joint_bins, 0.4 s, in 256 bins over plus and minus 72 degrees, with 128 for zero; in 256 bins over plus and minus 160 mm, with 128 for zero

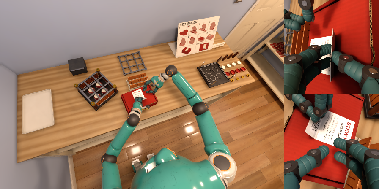R joints 67 36 -27 69 85 -91 4, 574 -110 136, 1 58 -81, 87 40 30, 6, tips 0 -12 146, 12 11 147, -12 11 147. L joints 43 11 -30 109 18 -78 45, 523 -48 104, 63 -46 -62, -72 -7 -69, 0, tips 0 7 144, 12 -6 146, -12 -5 146. Torso joints 482. Base. Camera 226 124 974, 35 -21 -91, -34 -94 8

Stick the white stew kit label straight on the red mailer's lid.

128 119 124 127 123 133 129 14 128 128 128 128 128 128 128 128 128 128 128 128 128 128 128 128 0 128 128 128 128 128 128 128 128 128 128 128 128 128
